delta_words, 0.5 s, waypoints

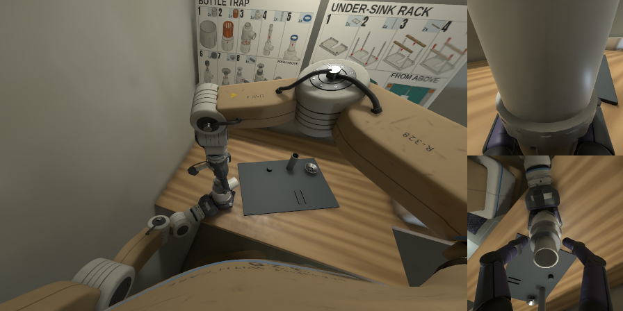R -46 484 275, 0 100 0, -44 0 90, 58, tips 0 -37 146, 0 37 147. L -9 613 307, 79 7 60, 60 0 -80, 1, tips 0 14 140, 0 -4 140. Base. Camera 639, 0 77 63, 100 0 0

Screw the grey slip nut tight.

R right 0 ccw 60 open 1t500500499i500500499 L right 0 tipaway 0 close 1t500480489i500515494 B500500500
